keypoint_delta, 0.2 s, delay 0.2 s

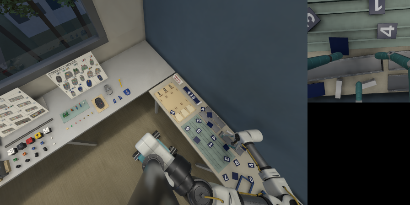R 627 1101 89, 1 100 0, -5 0 100, 82, tips 0 -48 199, 41 24 199, -41 24 199. Base. Camera 1144, -1 93 36, 100 1 0

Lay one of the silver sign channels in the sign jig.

R527505491448498501564501483t500500500i500500500m500500500 B500500500
